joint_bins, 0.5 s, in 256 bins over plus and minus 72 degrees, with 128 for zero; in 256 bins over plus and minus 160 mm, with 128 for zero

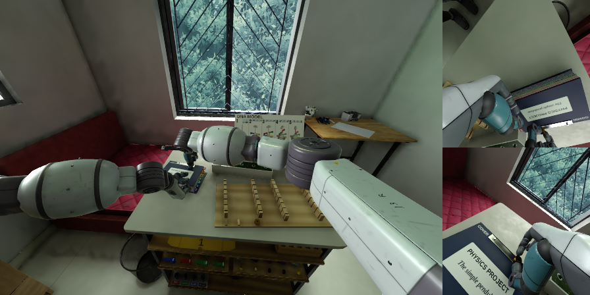R joints 113 8 -93 72 48 -71 74, 887 158 53, 0 -2 -100, 100 -2 0, 8, tips 25 38 132, 26 80 135, 9 54 83. L joints 112 57 -99 119 -134 47 73, 763 166 76, 94 -25 -25, 30 19 94, 0, tips 22 -43 153, 24 -72 155, 9 -54 93. Torso joints 381. Base. Head 0 32. Camera 241 -1 573, 85 0 -53, 0 -100 0

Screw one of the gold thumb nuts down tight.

128 135 128 122 168 165 41 7 128 132 129 128 124 128 128 129 136 128 128 128 128 128 128 128 17 128 128 128 128 128 128 128 128 128 129 128 128 128 128 128
